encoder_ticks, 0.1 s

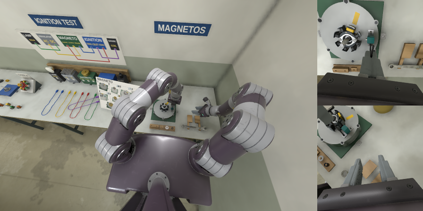R joints 30 27 60 81 85 38 20, 428 -242 933, 39 48 -79, 76 -64 -1, 40. L joints -33 47 27 72 1 34 -157, 446 -62 940, -1 0 -100, -15 -99 0, 3. Torso joints 829. Base. Camera 9 5 1688, 49 6 -87, 11 -99 0
2385,2352,2733,2973,3009,2477,2278,40,1675,2586,2357,2863,2056,2436,265,3,829,0,0,2048

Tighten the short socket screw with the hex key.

2385,2352,2733,2973,3009,2477,2278,40,1673,2587,2356,2862,2058,2436,570,0,829,0,0,2048
